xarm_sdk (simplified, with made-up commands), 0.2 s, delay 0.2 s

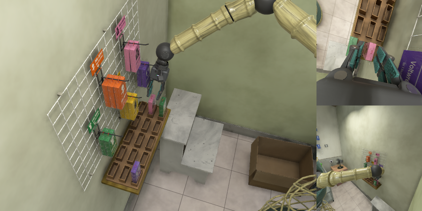R 845 -489 164, 20 31 -93, 96 -23 13, 38. Base. Camera 740 496 1301, 5 -62 -78, -100 -8 0
arm.set_servo_cartesian([844.6, -489.1, 163.5, 172.1, -20.3, 79.2])
arm.set_gripper_position(288)
base.move(0.0, 0.0, 0.0)

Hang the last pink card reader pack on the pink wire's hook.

arm.set_servo_cartesian([843.3, -488.9, 161.3, 172.5, -20.4, 78.6])
arm.set_gripper_position(19)
